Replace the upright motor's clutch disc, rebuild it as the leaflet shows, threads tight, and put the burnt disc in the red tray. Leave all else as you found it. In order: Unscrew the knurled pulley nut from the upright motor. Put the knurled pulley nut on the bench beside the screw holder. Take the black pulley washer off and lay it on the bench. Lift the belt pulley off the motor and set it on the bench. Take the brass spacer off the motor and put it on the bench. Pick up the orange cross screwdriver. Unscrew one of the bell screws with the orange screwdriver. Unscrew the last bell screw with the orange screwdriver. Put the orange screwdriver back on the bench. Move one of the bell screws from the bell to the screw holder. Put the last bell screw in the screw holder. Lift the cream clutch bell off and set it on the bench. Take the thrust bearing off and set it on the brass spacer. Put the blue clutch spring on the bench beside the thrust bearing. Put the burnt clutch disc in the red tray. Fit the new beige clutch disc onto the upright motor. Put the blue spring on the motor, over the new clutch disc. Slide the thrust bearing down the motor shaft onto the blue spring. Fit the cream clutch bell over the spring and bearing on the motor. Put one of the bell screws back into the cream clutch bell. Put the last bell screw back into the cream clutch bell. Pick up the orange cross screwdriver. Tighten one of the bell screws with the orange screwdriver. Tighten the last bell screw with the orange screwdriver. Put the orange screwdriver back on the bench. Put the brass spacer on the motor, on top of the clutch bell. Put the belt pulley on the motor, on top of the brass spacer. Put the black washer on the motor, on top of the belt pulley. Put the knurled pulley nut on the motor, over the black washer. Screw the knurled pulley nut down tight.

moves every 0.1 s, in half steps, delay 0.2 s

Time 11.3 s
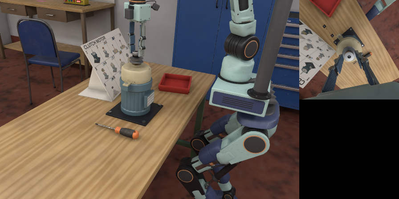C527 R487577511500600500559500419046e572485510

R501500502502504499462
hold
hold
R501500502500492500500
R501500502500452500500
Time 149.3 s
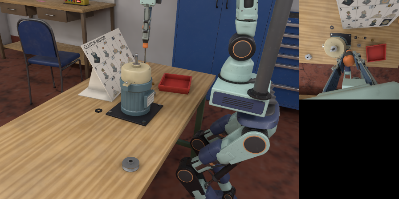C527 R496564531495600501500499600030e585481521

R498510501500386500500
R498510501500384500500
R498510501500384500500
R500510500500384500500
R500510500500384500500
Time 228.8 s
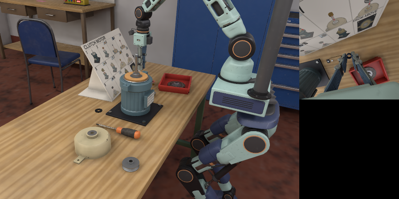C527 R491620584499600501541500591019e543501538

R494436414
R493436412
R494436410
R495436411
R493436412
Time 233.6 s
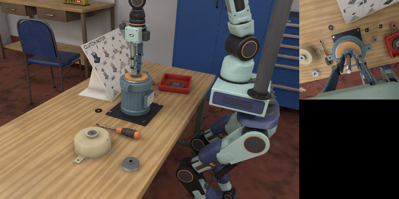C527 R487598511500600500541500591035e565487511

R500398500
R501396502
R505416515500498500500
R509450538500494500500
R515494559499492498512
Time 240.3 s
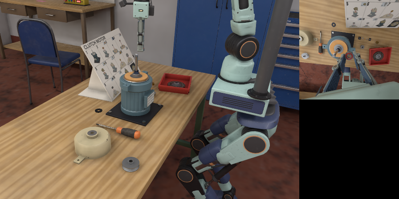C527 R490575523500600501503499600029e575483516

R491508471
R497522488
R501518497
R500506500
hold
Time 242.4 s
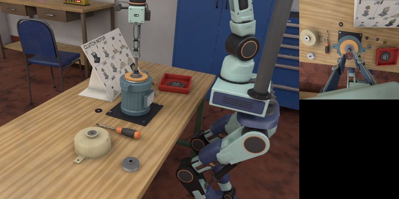C527 R487579511499600500503500600029e571485513

hold
hold
R500490500
R500480500
R500476500
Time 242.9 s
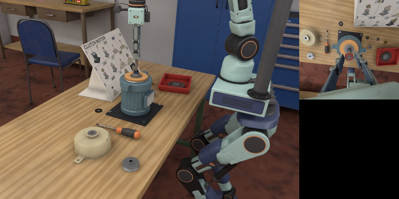C527 R487580511500600500503500600040e570485513

R500478500
R502488499
R500496500
hold
R500500500500500500477
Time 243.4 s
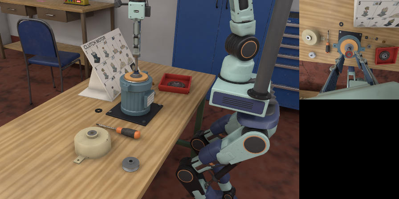C527 R487575511500600500503500600040e572484514

hold
hold
hold
R500502500
R500510500
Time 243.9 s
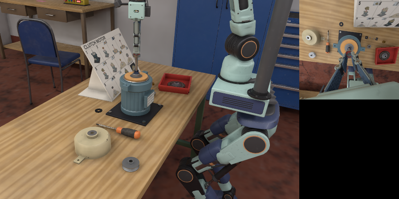C527 R487575511500600500503500600017e572484514

R500522500
R500530500
R501536502
R500546500
R500548500
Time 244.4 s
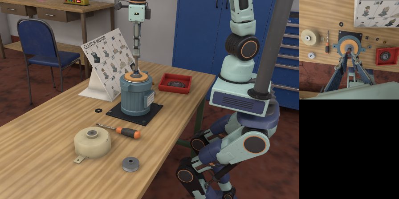C527 R487578511499600500503500600017e571484514

R500548500
R500548500
R501546502
R501546502
R500544500
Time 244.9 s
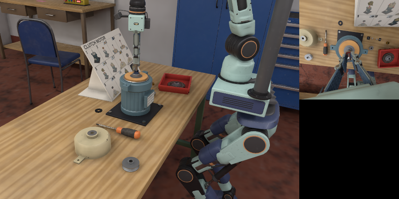C527 R487587511500600500503500600017e568485513

R500540500e486506489
R501528502
hold
hold
R500508500
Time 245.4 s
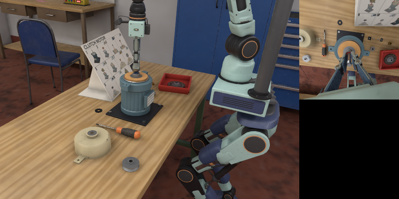C527 R487592511499600500503500600017e566486512

R500486500
R500446500
R500408500
R498398496
R494410487500502500540
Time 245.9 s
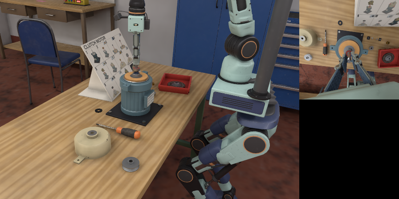C527 R487584511500600500503500600017e568486512

R484450466500506500540
R471494445500508500539
R460532426501510497500
R458550416500514500500
R457558414500514500500
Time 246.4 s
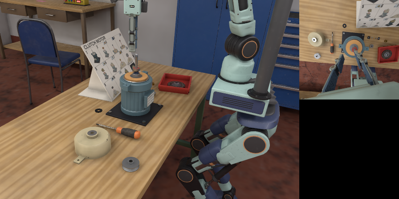C527 R482571503500600500508500600048e570485512

R456560413500514500500
R454560413498514501500
R457558414499514503500
R457558414499514503500e450546446
R457558414498514501500
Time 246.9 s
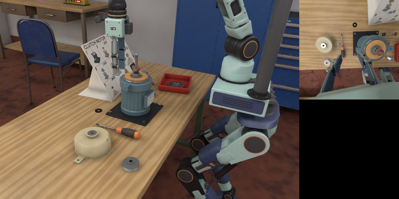C527 R470587479501600500521499598057e554494501

R457560414498514501500
R457558414499514503500
R456558413499512503500
R456560417499512503500
R463570431498512501500
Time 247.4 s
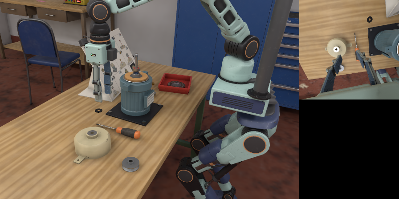C527 R459602455501600500534499594057e539510486

R472578447498508501500
R482566471499504503500
R493546490499502503500
R498520501
hold
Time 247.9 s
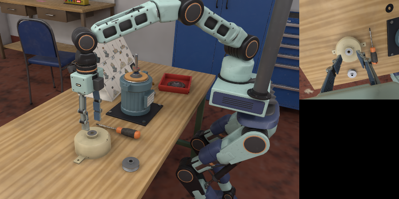C527 R451621440501600501541499591057e529530476

hold
R500500500
R500502500
R500512500
R500524500
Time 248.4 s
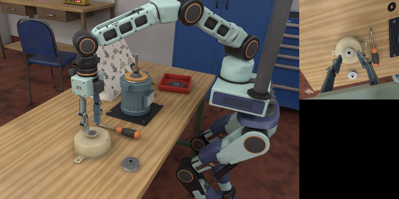C527 R451622440500600500541500591057e529530476

R498534501
R498536501
R500528500
R500514500
hold
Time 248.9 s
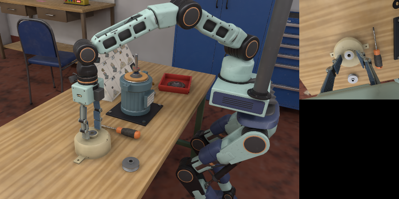C527 R451630441500600500541500591058e528533475

hold
R500500500500500500460
R500500500500500500460
R500500500500500500460
R500500500500500500460
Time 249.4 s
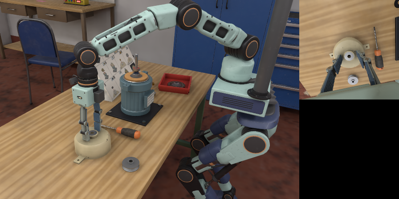C527 R451631441500600500541500591053e527534475

R500500500500500500490
R500500500500500500490
R500500500500500500490
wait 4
R500484500
R500464500
R501428502
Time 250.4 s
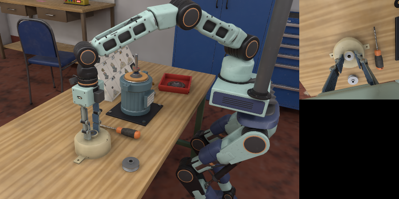C527 R451631441500600500541500591041e527534475

R502400504
R505386511
R509390518
R513390527
R516394534
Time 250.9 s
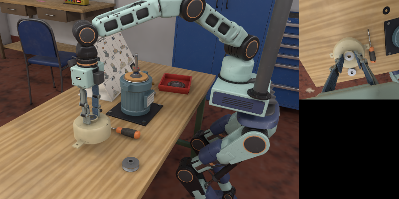C527 R452612442500600500541500591041e531526478

R521400543
R527404551
R531410560
R534418566
R537426573
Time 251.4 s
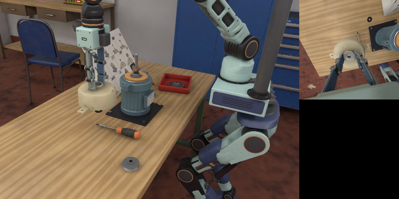C527 R457584452500600500541500591041e538511485

R541432576e550450534
R543438581
R544442583
R544446587
R545448589
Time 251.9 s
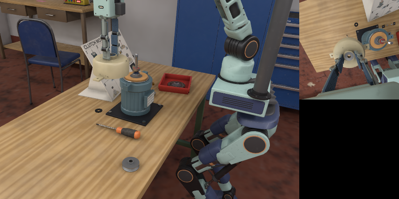C527 R467565472500600499541501591041e552496496

R545450589
R546450587
R545458585
R542470582
R533506564
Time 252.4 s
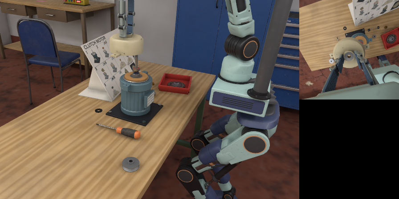C527 R479552496500600500541501591041e566487508

R523540542
R510548520
R503536507
R501518502
hold
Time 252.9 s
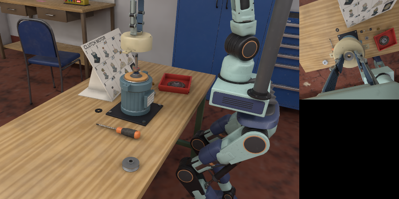C527 R487556511500600500541500591041e574484513

R502496499
hold
hold
R500496500
R500504500
R500516500
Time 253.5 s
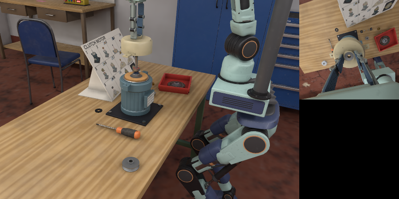C527 R487559511500600500541500591041e574484513

R500530500
R500542500
R500548500500498500500
R500546500
R500536500
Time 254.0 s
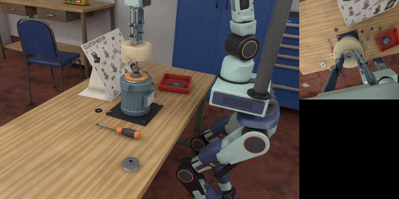C527 R487566511500600500541500591041e573484513

R502524499
R502516499
R500512500
R500508500
hold
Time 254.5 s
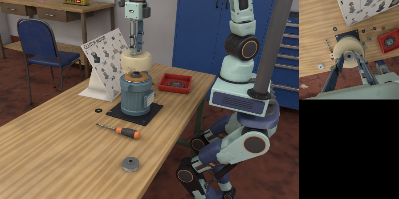C527 R486576511500600500540500591041e572484513

hold
hold
hold
R503510501
R503528501
R502552499
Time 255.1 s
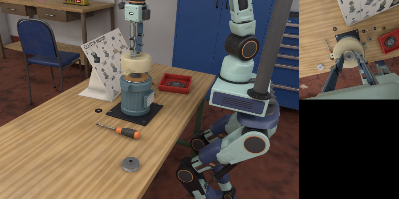C527 R486578511500600500540500591041e571485512

R500570500
R500540500
R501522502
hold
hold
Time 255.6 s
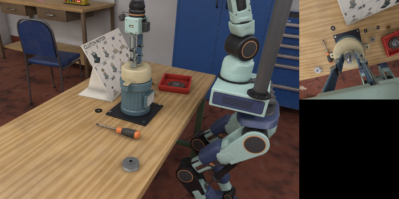C527 R486589511500600500540500592041e568486512

R500504500500500500515
hold
hold
hold
R501498502
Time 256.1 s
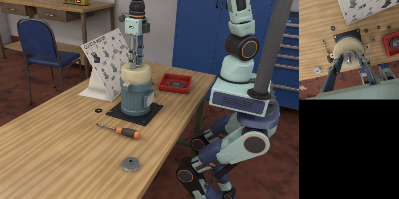C527 R486590511500600500540500592056e567486511

R501486502
R500468500
R500440500
R500418500
R502416508502494499500
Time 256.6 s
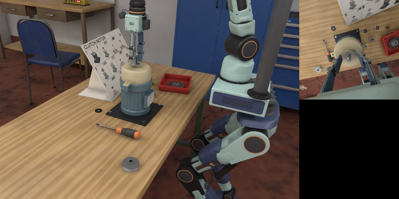C527 R487585511500600500540500592057e569485512

R501432521502482499467
R504468545499464498500
R507506565499448498500
R509536580500436500500
R511548588500428500500
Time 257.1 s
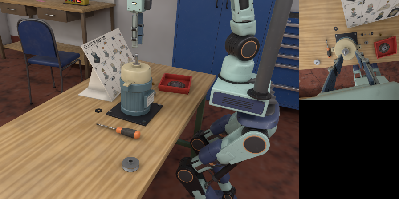C527 R487569518500600500522500598043e573484515

R510552591500426500500e483504510
R510556591500426500500
R509558584500428500500
R509562582501432502500
R509570573501438502500
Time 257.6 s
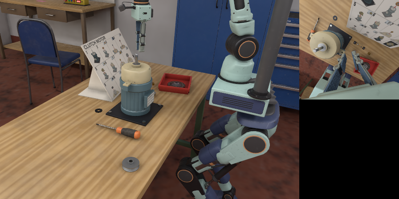C527 R490583542500600499456501590024e570485519

R508576567503444501500
R508586558503450501500
R505592548501458502500
R504596536500470500500
R503600525502478499500
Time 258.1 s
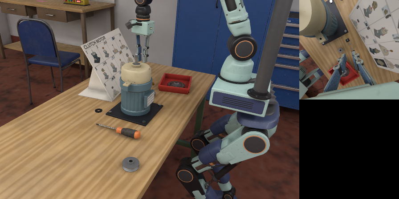C527 R492604561500600500417500556024e560489525

R502598514503486501500
R502590508501494502500
R500568504
R500544500e475518503
R502520499
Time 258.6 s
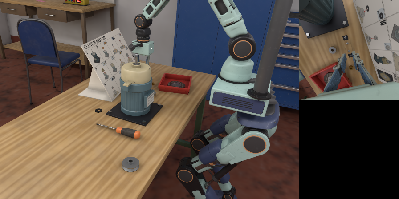C527 R492630566501600500409501542024e546498533

hold
hold
hold
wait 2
R499510498
R499524498
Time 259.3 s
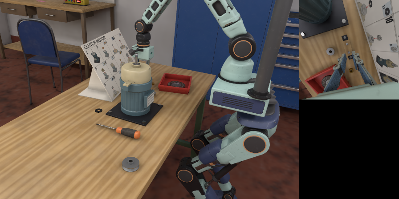C527 R492634566500600500410500543024e543500534

R500536500
R500538500
R502530499
R500516500
hold
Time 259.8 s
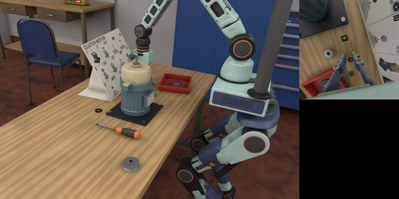C527 R492641566500600500410500543024e539503535

hold
R500498500500500500476
hold
hold
hold
hold
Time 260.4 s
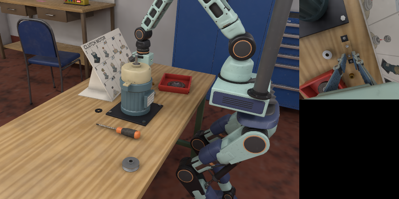C527 R492643566500600500410500543024e538504536

hold
hold
hold
hold
hold
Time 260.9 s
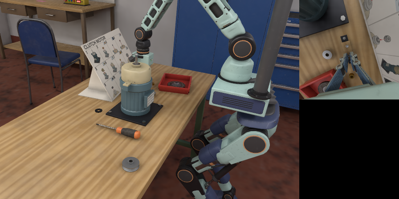C527 R492643566500600500410500543010e538504536

R500486500
R499468498
R501440493500498500500
R500420487
R502408472500496500500
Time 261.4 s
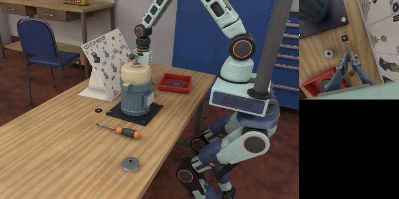C527 R492638565500600500410500543010e540503535

R502408457500494500500
R504416445499490498500
R506422435499490498500
R506424429499490498500
R506424429499488498500
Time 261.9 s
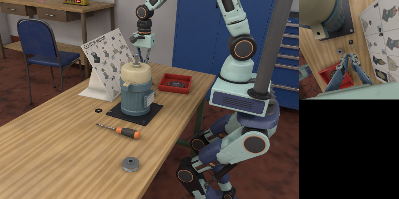C527 R493614555500600500407500537010e555491527

R504428429499488498500
R503430432500490500500
R503442441500492500500
R503460454497492499500
R502486472
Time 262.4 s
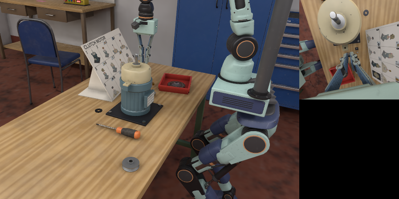C527 R495594536499600501404499528010e571484521

R501508488
R500512496
hold
hold
R500514500
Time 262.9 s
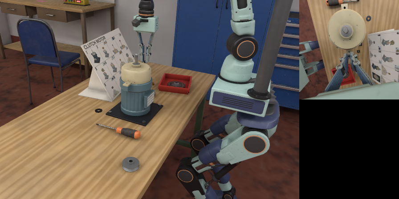C527 R495592531500600500403500525010e573483520

R500528500
R500536500
R500536500
R500530500
R500518500501502502500
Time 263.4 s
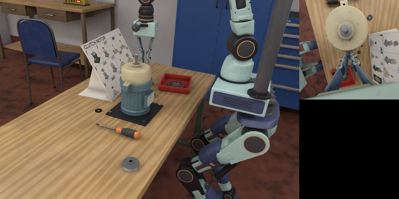C527 R495598530500600500403500525010e571484520

R500508500503520501500
R500504500502540499500e495502489
R500504500499546498500
R498504501500540500500
R498504501500524500500
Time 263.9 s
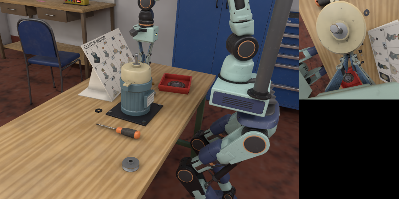C527 R495602530500600500410500543010e569485519

hold
hold
R500504500500500500513
hold
hold
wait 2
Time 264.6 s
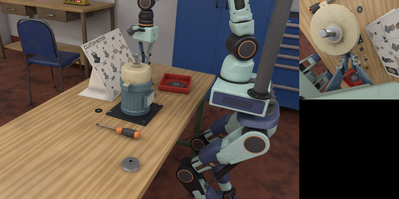C527 R495602530500600500418500557010e568485518

R500500500
R500496500
R500482500
R498464501500502500500
R498442505500518500500
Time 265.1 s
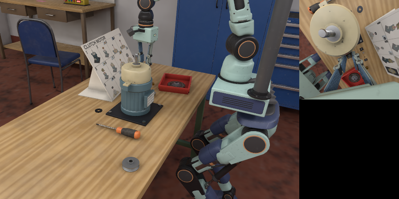C527 R495602530500600500417500556023e568485518

R497432512500540500500
R494450525500572500500
R493484532500596500500
R490514536500610500500
R490530536500614500500
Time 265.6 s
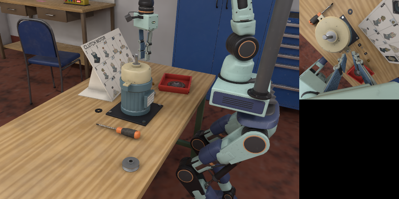C527 R495588533500600500438500579023e574483519

R490542536500614500500
R490550536502614499500
R490554536502614499500e455518486
R490554536501614502500
R492554535501614502500
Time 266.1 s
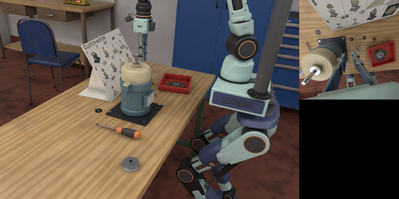C527 R492597543500600500538500592023e565486518

R493556537501614502500
R490564536502614499500
R492574535502610499500
R492588530501592502500
R495594522501568502500
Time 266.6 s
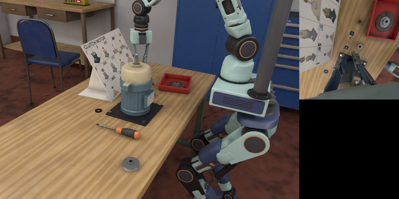C527 R490613553501600500599500510023e551493515

R497576512501538502500
R500548504501514502500e471524499
R503522501
hold
hold
